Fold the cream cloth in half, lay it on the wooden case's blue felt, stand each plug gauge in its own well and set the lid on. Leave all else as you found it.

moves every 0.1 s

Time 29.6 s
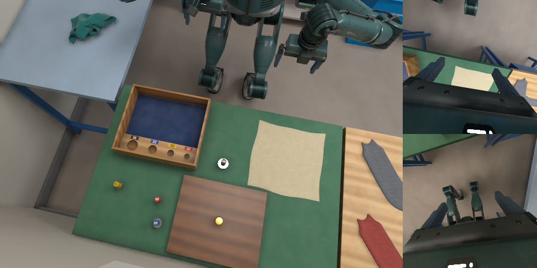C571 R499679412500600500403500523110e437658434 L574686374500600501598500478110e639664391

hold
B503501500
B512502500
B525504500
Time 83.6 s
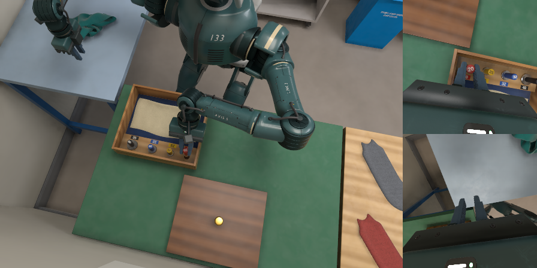C571 R385701399500600500522500598020e385671469 L483718309490587452402500521017e557658308

L500518501
L500512500
hold
L500501500
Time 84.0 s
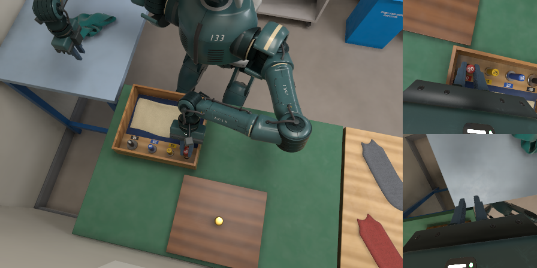C571 R385701399500600500522500598020e385671469 L483722309490587452402500521017e557661307

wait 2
L500501500
L500503499
L500505499
L500506499
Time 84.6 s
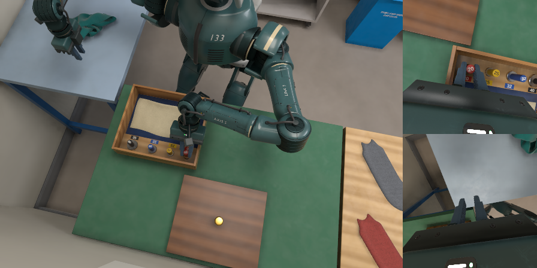C571 R385701399500600500522500598020e385671469 L483723309490587452402500521017e557661307

L500506500
L500505500
L500505500
L500505500
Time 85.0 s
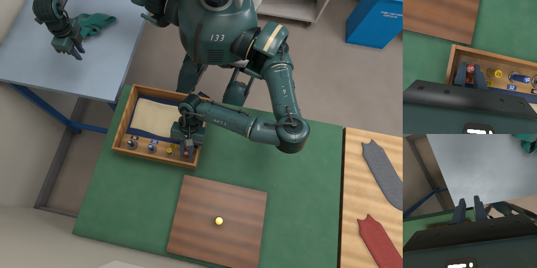C571 R385701399500600500522500598020e385671469 L483726309490587452402500521017e556662307

L500505500
L500504500
L500504500
L500505500
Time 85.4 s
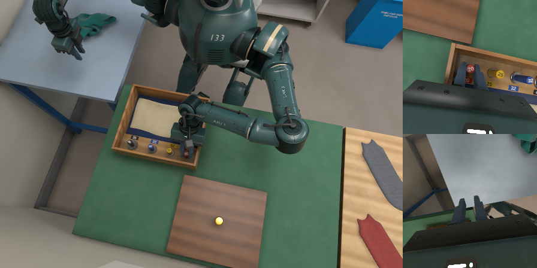C571 R385701399500600500522500598020e385671469 L483727309490587452402500521017e556663307

L500505500
hold
hold
L500500500500500500500
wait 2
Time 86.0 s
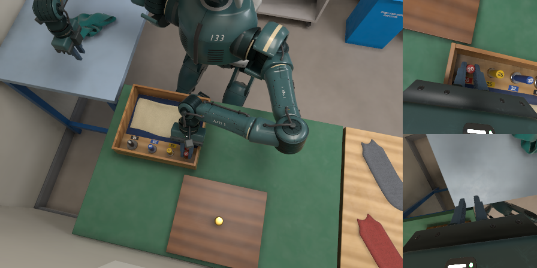C571 R385701399500600500522500598020e385671469 L483727309490587452402500521017e556663306

hold
L500501499500500500515
L500501500500500500513
hold
L500500500
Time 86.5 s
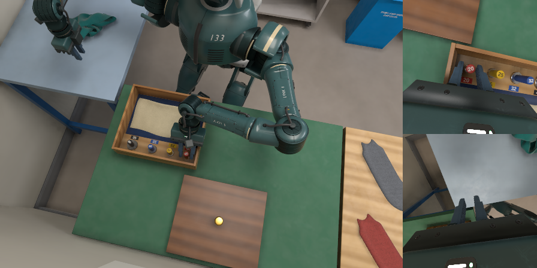C571 R385701399500600500522500598020e385671469 L483727308490587452402500521030e556664306

L500497500
L500492500501500500500
L500482500
L501468498
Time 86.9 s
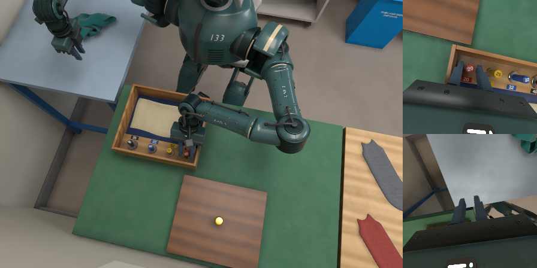C571 R385701399500600500522500598020e385671469 L483725309490587453402500521030e557662307

L505460492500500500525
L510463481
L515472469
L520485458
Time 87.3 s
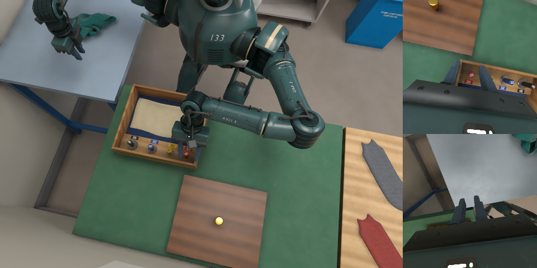C571 R385701399500600500522500598020e385671469 L487709301489588453402500521049e565657309

L523493452e530504505
L525499450
L524499450
L524501449
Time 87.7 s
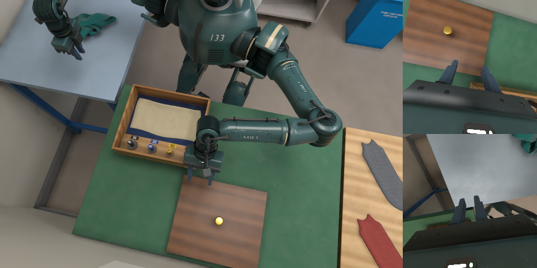C571 R385701399500600500522500598020e385671469 L496707280489588453402499521055e577660311

L524501451500500499500
L523501453
L521503457
L517508465
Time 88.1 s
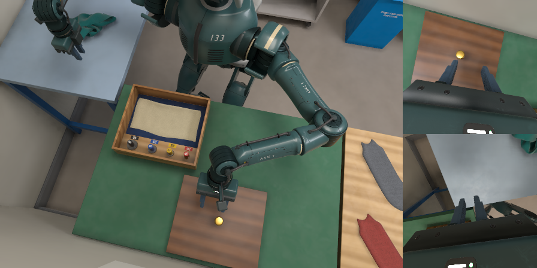C571 R385701399500600500522500598020e385671469 L505708263490588453402500521055e582664311

L513513473
L508518483e502504500
L504518490
L502515496
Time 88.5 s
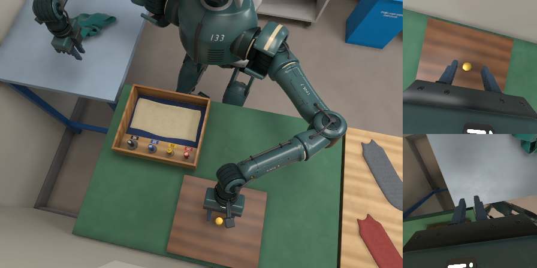C571 R385701399500600500522500598020e385671469 L510715252490588453402500521055e582666311

L501511499
hold
hold
hold
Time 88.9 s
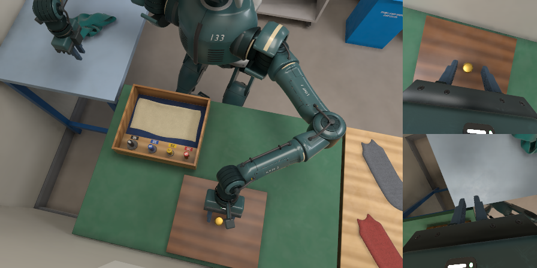C571 R385701399500600500522500598020e385671469 L510718252490588453402500521055e583667311

L500505500
L501512500500499500500
L501518500
L501520500500499500500
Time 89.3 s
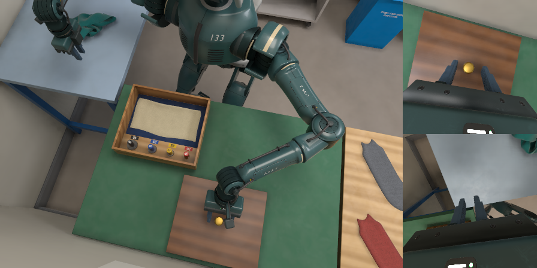C571 R385701399500600500522500598020e385671469 L510723252490588453402500520055e583669311

L501519500
L500517499
L500513500
L500508500
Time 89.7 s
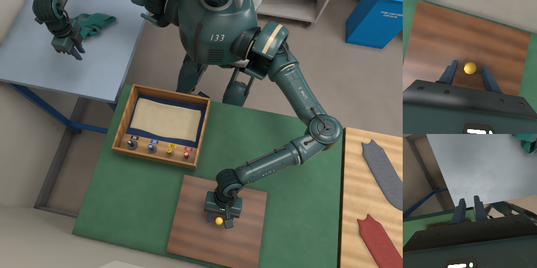C571 R385701399500600500522500598020e385671469 L510730252490588453402500520055e582671310

L500504500
hold
hold
L500500500500500500460
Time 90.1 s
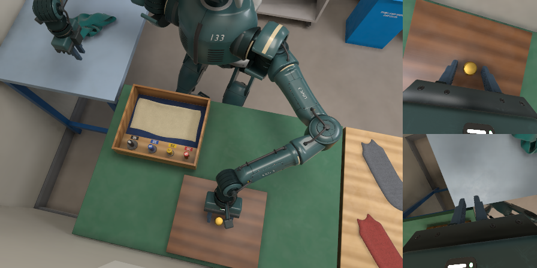C571 R385701399500600500522500598020e385671469 L511730252490588453402500520055e582672310

L500500500500500500460
L500500500500500500460
L500500500500500500460
L500500500500500500467
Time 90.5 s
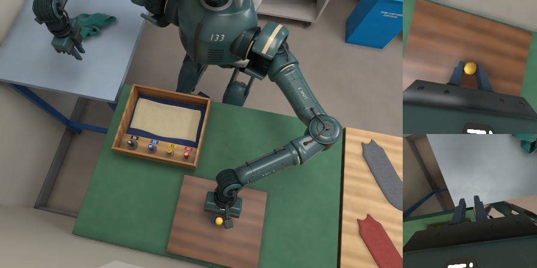C571 R385701399500600500522500598020e385671469 L510730252490588453402500520030e582672310

hold
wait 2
L500491500
L500481500
L500466500
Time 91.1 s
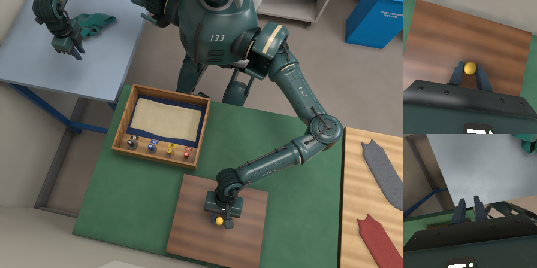C571 R385701399500600500522500598020e385671469 L511725252491588453402500520029e582671311

L500457501e501483503
L499453502
L497455505
L492467513
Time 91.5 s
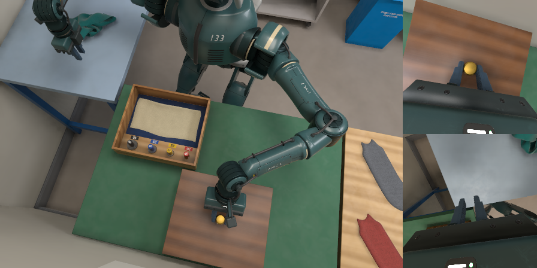C571 R385701399500600500522500598020e385672469 L510707253491588453402500520029e582664312

L486481523
L480492534
L475497542500500499500
L473499546e484490497
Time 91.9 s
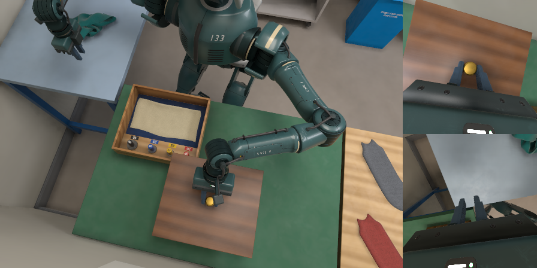C571 R385701399500600500522500598020e385672469 L501704268491588453402501520029e579661311

L472500548501500499500e481488497
L472500548e477490496
L471500548e474490496
L472500548501501500500e470488498
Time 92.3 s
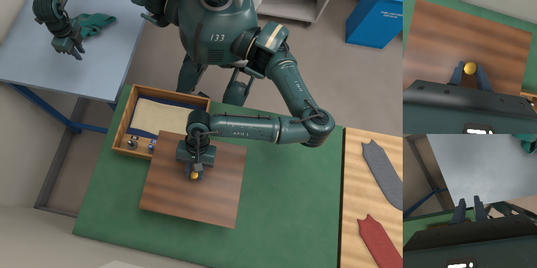C571 R385701399500600500522500598020e385671469 L491704286492588453402502519029e570657310

L472499548501501499500
L472499548
L472500548
L473500548501500500500
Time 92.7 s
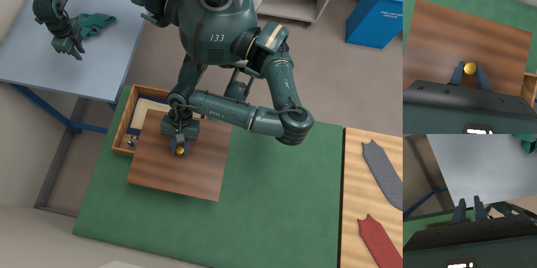C571 R385701399500600500522500598020e385671469 L478704309493589454402503520029e554652310

L472500548501500499500e457489507
L473500546501501499500e457489510
L475500543501501499500e460491512
L478500538
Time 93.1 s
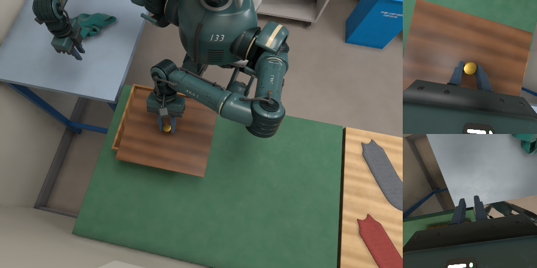C571 R385701399500600500522500598020e385671469 L467704327495589455402504520029e536648314

L482502532
L486505525
L490508517
L494510509
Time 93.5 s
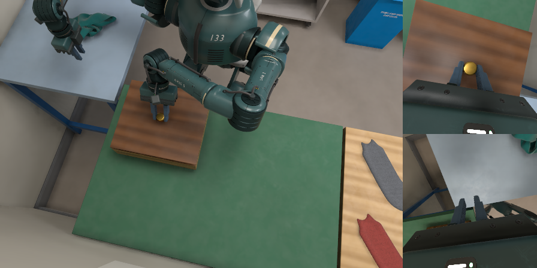C571 R385701399500600500522500598020e385671469 L462707337495589455402504520029e525648318

L498509504
L500505501
hold
hold
L500500500
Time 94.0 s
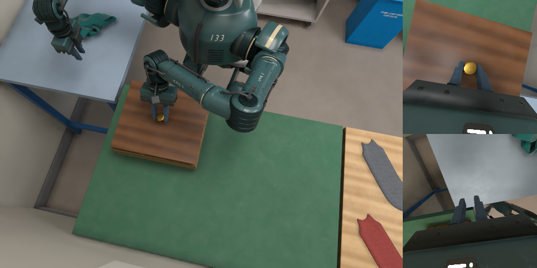C571 R385701399500600500522500598020e385671469 L461709337495589455402504520029e524649318

L500501500501500500500
L501502500
L500502500
L499503500
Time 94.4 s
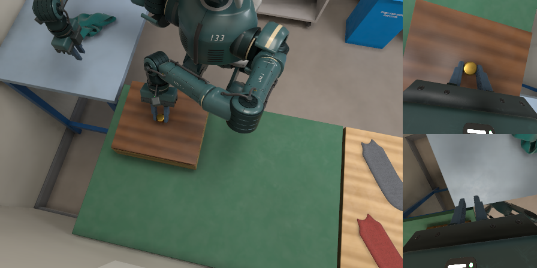C571 R385701399500600500522500598020e385671469 L461710337495590456402504520029e524650317

L497503499
L497502498
L497502499499500501500
L498503500499500502500
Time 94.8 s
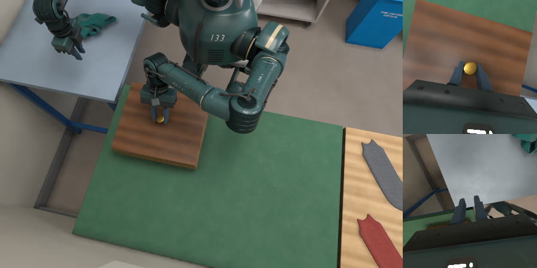C571 R385701399500600500522500598020e385671469 L461712337494589456402504520029e523651317

L499505500498500503500
L499506501498500503500
L499505501
L499504501499500501500
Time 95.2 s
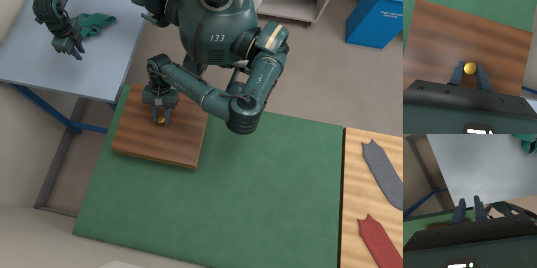C571 R385701399500600500522500598020e385672469 L461714337492588454402501520029e523652317

L499504501
L499504501
hold
hold
L500500500500500500500
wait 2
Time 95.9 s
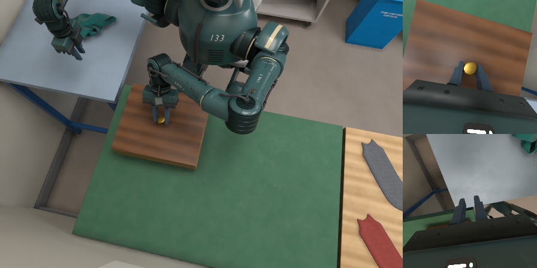C571 R385701399500600500522500598020e385672469 L461714337491588452402501520029e523651317

hold
L500499500
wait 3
L500500500500500500515
hold
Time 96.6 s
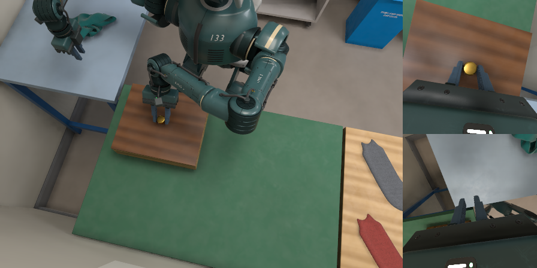C571 R385701399500600500522500598020e385671469 L461714337491588453402501520038e523651317

hold
hold
hold
L500496501501500500500
L500489501
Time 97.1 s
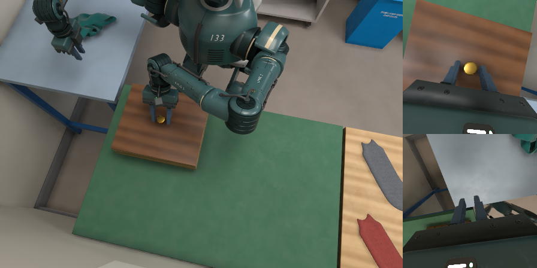C571 R385701399500600500522500598020e385671469 L461713337491588453402501520044e523651317

L503477501
L506466502
L512463504
L517468505
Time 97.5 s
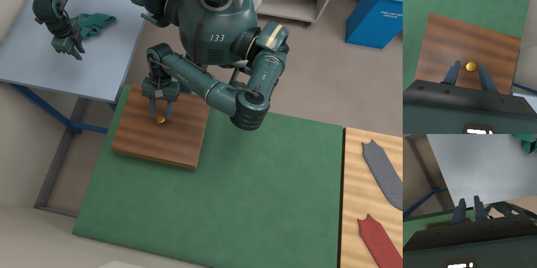C571 R385701399500600500522500598020e385671469 L463703338491588453402501520044e527646318

L519476504
L517480504e517483504
L513486503e515481506
L509490503e511485506
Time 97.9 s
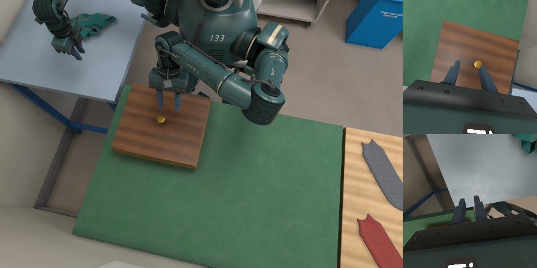C571 R385701399500600500522500598020e385672469 L471692340491588453402501520044e534639319

Le506492503
L501499500
L500500500
hold
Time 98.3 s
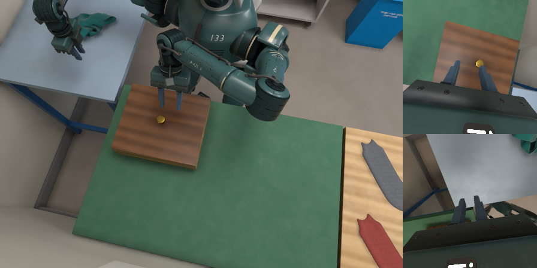C571 R385701399500600500522500598020e385672469 L472691340491588453402501520044e536637320

hold
hold
hold
hold
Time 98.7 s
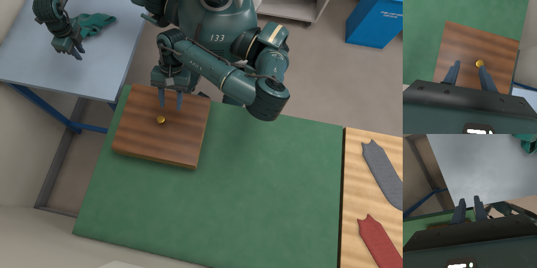C571 R385701399500600500522500598020e385672469 L472691340491588453402501520044e536637320

hold
hold
hold
hold
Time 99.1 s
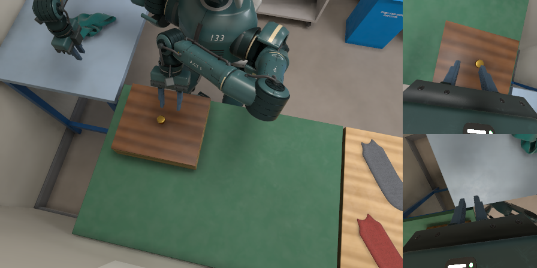C571 R385701399500600500522500598020e385672469 L472691340491588453402501520044e536637320

done
